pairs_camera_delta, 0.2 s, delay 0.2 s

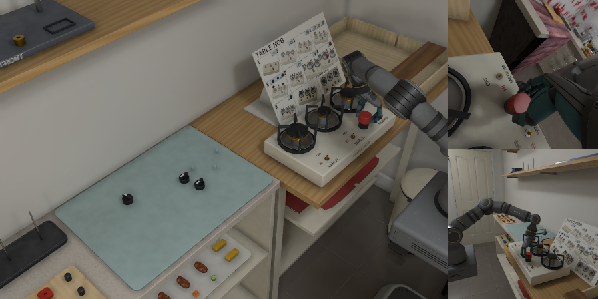R 487 -114 1693, -14 68 72, 90 40 -20, 36, tips 5 13 104, 21 60 105, 4 64 106. Base. Camera 1159, -3 -75 -66

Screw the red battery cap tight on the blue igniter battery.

position x=-2 y=-14 z=-15 rotation rx=-0.3 ry=+0.0 rz=+0.7 grip=+8 thumb thumb_x=+0 thumb_y=-5 thumb_z=+0 index index_x=+0 index_y=+5 index_z=+0 middle middle_x=+0 middle_y=+5 middle_z=+0 | base forward=+0 left=+0 turn_left=+0.0
